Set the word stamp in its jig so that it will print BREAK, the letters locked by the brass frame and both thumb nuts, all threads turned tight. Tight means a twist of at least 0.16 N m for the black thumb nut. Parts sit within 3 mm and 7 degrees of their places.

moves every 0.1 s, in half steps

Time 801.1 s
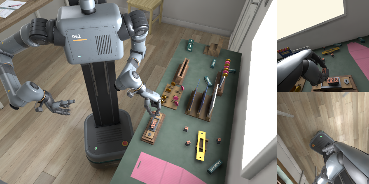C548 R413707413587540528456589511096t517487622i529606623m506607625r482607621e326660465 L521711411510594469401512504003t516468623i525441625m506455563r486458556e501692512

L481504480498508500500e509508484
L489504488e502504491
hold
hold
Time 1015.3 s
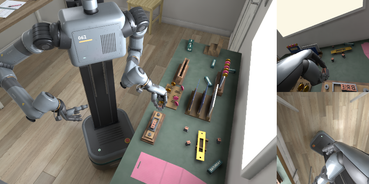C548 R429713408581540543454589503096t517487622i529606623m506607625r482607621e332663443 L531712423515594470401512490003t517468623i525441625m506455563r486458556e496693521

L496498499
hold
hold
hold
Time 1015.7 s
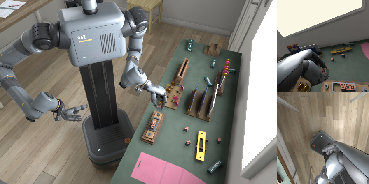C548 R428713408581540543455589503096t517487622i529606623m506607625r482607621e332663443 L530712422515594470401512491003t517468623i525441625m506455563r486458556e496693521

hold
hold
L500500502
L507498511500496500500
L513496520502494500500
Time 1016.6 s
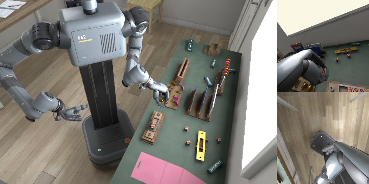C548 R428713408581540543455589503096t517487622i529606623m506607625r482607621e332663443 L534712427516594471402512485003t516468623i525441625m506455563r486458556e494692524

hold
hold
B500500494
B500500480
B500500461
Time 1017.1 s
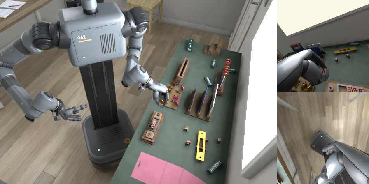C548 R427713409582540541455589504096t517487622i529606623m506607625r482607621e331663445 L533712425516594471402512487003t516468623i525441625m506455563r486458556e495692523

R498500500 L498500498 B500500449
R496500501 B500500448
B500500459
B500500478
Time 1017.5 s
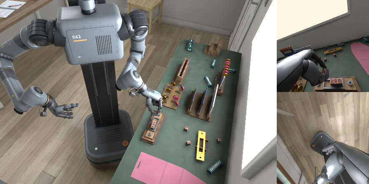C548 R415713412587540529456589511096t517487622i529606623m506607625r482607621e327663462 L522712412511594469401512502003t516468623i525441625m506455563r486458556e500692514

R504500499 L502500502
hold
hold
hold
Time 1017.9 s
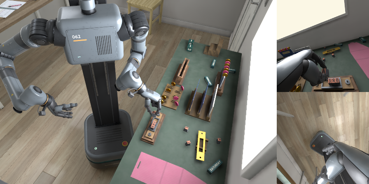C548 R415713412587540528456589511096t517487622i529606623m506607625r482607621e326663463 L522712412511594469401512502003t516468623i525441625m506455563r486458556e500692514

hold
hold
hold
L494498491500504500500
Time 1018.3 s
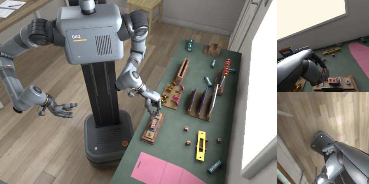C548 R415713412587540528456589511096t517487622i529606623m506607625r482607621e326663463 L522712412511594469401512502003t516468623i525441625m506455563r486458556e500692514

L484496483500506502500
L481500480500506502500
L481502480500508500500e517506484
L489502488e522504489
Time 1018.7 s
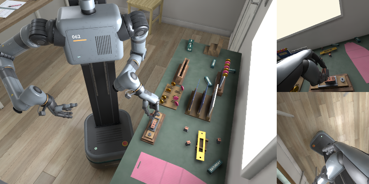C548 R415713412587540528456589511096t517487622i529606623m506607625r482607621e326663463 L518712408509594468401512507003t516468623i525441625m506455563r486458556e502693510

hold
L500500500
hold
B500500502
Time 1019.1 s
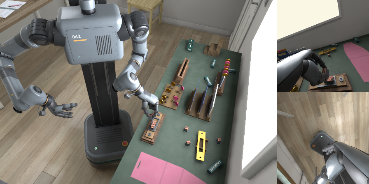C548 R415713412587540528456589511096t517487622i529606623m506607625r482607621e326663463 L518712407509594468401512508003t516468623i525441625m506455563r486458556e503694510

B500500512
B500500529
R502500500 B500500546
L502500502 B500500553
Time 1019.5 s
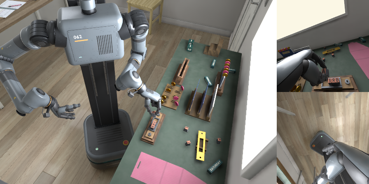C548 R421713410585540534455589508096t517487622i529606623m506607625r482607621e328663454 L523712413511594469401512501003t516468623i525441625m506455563r486458556e501694514

B500500547
B500500532
hold
L498500498
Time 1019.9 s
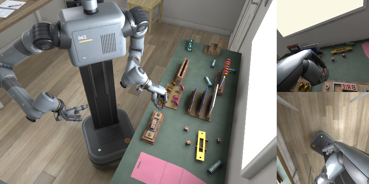C548 R429713408581540543454589503096t517487622i529606623m506607625r482607621e332663442 L531712423514594470401512490003t516468623i525441625m506455563r486458556e497693521

hold
hold
hold
hold
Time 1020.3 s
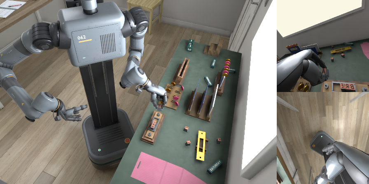C548 R428713408581540543455589503096t517487622i529606623m506607625r482607621e332663443 L530712422514594470401512491003t516468623i525441625m506455563r486458556e498694520

hold
L500500502
L507498511500496500500
L513496520500494500500
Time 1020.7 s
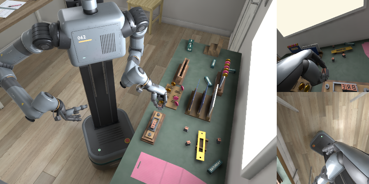C548 R428713408581540543455589503096t517487622i529606623m506607625r482607621e332663443 L531711423515594471401512489003t516468623i525441625m506455563r486458556e497693521

L516498523500492500500
L516502523500492498500
L509502514
hold
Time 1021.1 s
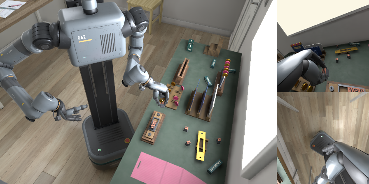C548 R428713408581540543455589503096t517487622i529606623m506607625r482607621e332663443 L534712427516594471402512485003t516468623i525441625m506455563r486458556e497692524

Lt505484495
hold
B500500498
B500500488
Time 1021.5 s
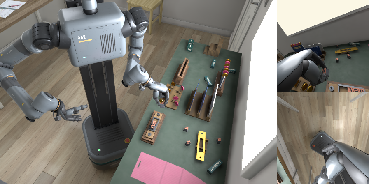C548 R428713408581540542455589504096t517487622i529606623m506607625r482607621e332663443 L533712427516594471402512485004t517469623i525441625m506455563r486458556e497692524

B500500471
R498500500 B500500454
L498500498 B500500448
B500500453
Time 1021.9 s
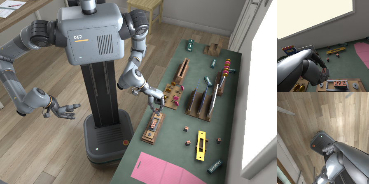C548 R418713411586540531456589510096t517487622i529606623m506607625r482607621e328663456 L525712415512594469401513499004t517469623i525441625m506455563r486458556e501692517

B500500468
L502500502
R504500499
L502500502
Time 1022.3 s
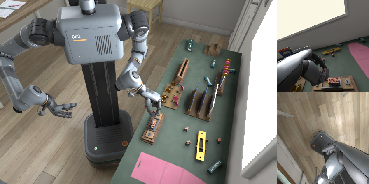C548 R415713412587540528456589511096t517487622i529606623m506607625r482607621e326663463 L522712412511594469401513502004t517469623i525441625m506455563r486458556e503692514

hold
hold
hold
hold
L500500498
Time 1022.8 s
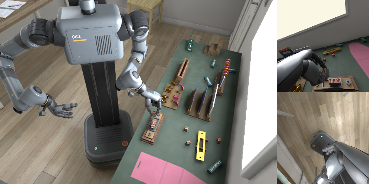C548 R415713412587540528456589511096t517487622i529606623m506607625r482607621e327663462 L522712412511594469401513502004t517469623i525441625m506455563r486458556e503692514

L492498492500504500500
L484496483502506502500
L481500480500508502500
L481502480498508500500t503484495i499515494
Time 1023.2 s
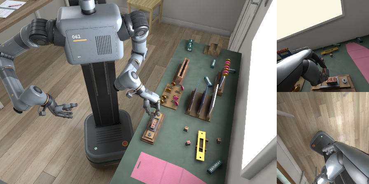C548 R415713412587540528456589511096t517487622i529606623m506607625r482607621e327663462 L519711409509594469401512506004t517469623i525441625m506455563r486458556e502693511

L489502488
hold
hold
L500500500 B500500502
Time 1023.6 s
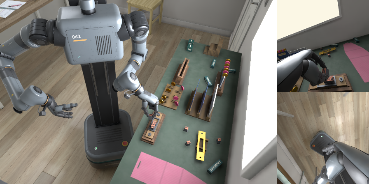C548 R415713412587540528456589511096t517487622i529606623m506607625r482607621e326663462 L518712408509594468401512508004t516468623i525441625m506455563r486458556e502693510

B500500512
B500500529
R502500500 B500500546
L504500501 B500500553
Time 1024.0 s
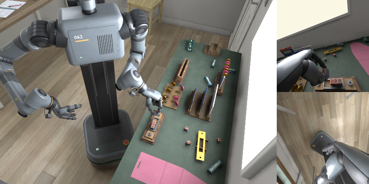C548 R423713409584540536455589507096t517487622i529606623m506607625r482607621e329663454 L525712415512594469401512498004t516468623i525441625m506455563r486458556e500693515

B500500547
B500500532
L498500500
L496500499
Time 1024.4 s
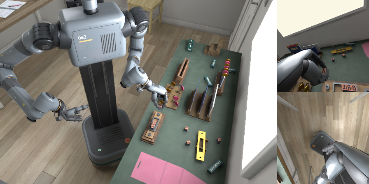C548 R429713408581540543455589503096t517487622i529606623m506607625r482607621e333663442 L531712423514594470401512490004t516468623i525441625m506455563r486458556e497693521

hold
hold
hold
hold
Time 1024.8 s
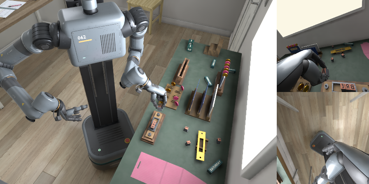C548 R429713408581540543455589503096t517487622i529606623m506607625r482607621e332663443 L530712422514594470401512491004t516468623i525441625m506455563r486458556e497693521

hold
L500500502
L507498511500496500500
L513496520502494500500
L516498523502492500500
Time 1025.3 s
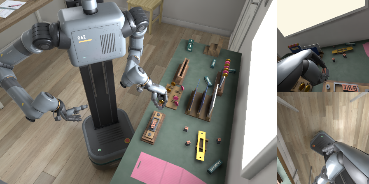C548 R428713408581540543455589503096t517487622i529606623m506607625r482607621e332663443 L531711424515594471401512488004t516468623i525441625m506455563r486458556e497693522

L516502523500492498500
L509502514
hold
hold
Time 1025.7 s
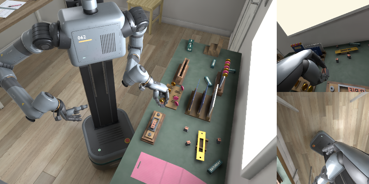C548 R429713408581540543455589503096t517487622i529606623m506607625r482607621e332663443 L534712427517594471402513485004t516468623i525441625m506455563r486458556e496692524

hold
B500500495
B500500480
B500500461
R498500500 L498500498 B500500449
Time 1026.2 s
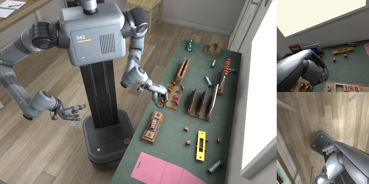C548 R425713409583540538455589506096t517487622i529606623m506607625r482607621e330663449 L531712422515594470401513490004t516468623i525441625m506455563r486458556e498692521

R496500501 B500500449
B500500460
B500500479
R504500499 L502500502
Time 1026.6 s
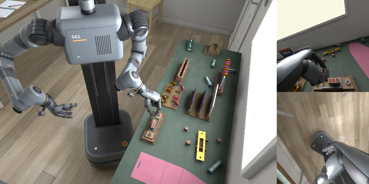C548 R415713412588540527456589511096t517487622i529606623m506607625r482607621e326663463 L521712412512594469401513503004t516468623i525441625m506455563r486458556e502692514

hold
hold
hold
hold
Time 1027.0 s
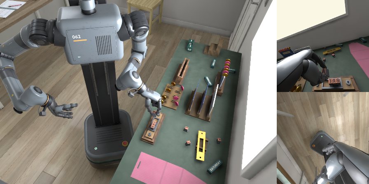C548 R415713412587540528456589511096t517487622i529606623m506607625r482607621e327663462 L522712412512594469401513502004t516468623i525441625m506455563r486458556e502692514

hold
hold
L492498492500504502500
L483496481500506502500
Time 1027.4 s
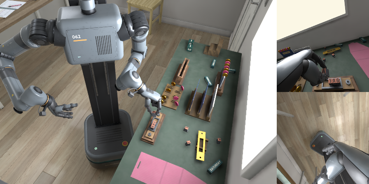C548 R416713412587540528456589511096t517487622i529606623m506607625r482607621e327663462 L522712412511594469401512503004t516468623i525441625m506455563r486458556e502692514

L481500478500508500500
L481502480500508500500
L489502488
hold
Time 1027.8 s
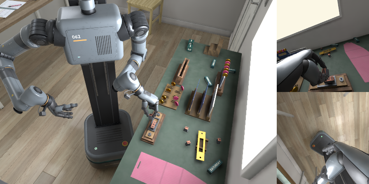C548 R415713412587540528456589511096t517487622i529606623m506607625r482607621e327663462 L518712407509594468401512508004t516468623i525441625m506455563r486458556e502694510

L500500500498500500500
hold
hold
B500500502
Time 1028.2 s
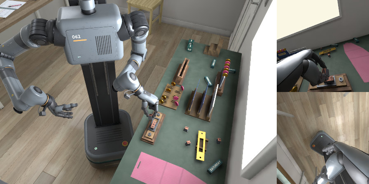C548 R415713412587540528456589511096t517487622i529606623m506607625r482607621e327663462 L518712407509594468401512508004t516468623i525441625m506455563r486458556e502693510

B500500512
B500500529
R502500500 L502500502 B500500546
B500500553
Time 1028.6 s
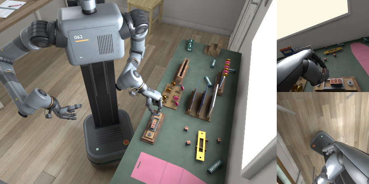C548 R423713409584540536455589507096t517487622i529606623m506607625r482607621e329663454 L525712415512594469401512498004t516468623i525441625m506455563r486458556e499693515

B500500547
B500500532
hold
hold
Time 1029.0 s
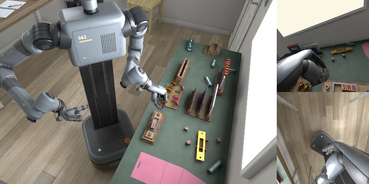C548 R429713408581540543455589503096t517487622i529606623m506607625r482607621e333663442 L531712423515594470401512490004t516468623i525441625m506455563r486458556e496693521

L498500498
hold
hold
hold
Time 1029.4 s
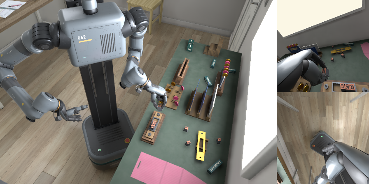C548 R429713408581540543455589503096t517487622i529606623m506607625r482607621e332663443 L530712422514594470401512491004t516468623i525441625m506455563r486458556e496693521

hold
L500500502
L507498511502496500500
L513496520502494502500
L516498523500492500500
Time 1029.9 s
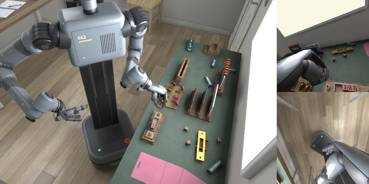C548 R429713408581540543455589503096t517487622i529606623m506607625r482607621e332663443 L531711424515595471401512488004t516468623i525441625m506455563r486458556e496693521

L516502523500492498500
L509502514
hold
hold
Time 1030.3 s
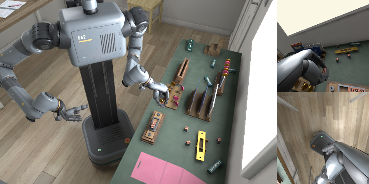C548 R429713408581540543455589503096t517487622i529606623m506607625r482607621e332663443 L534712427517594471402513485004t516468623i525441625m506455563r486458556e495692524

hold
B500500495
B500500480
B500500462
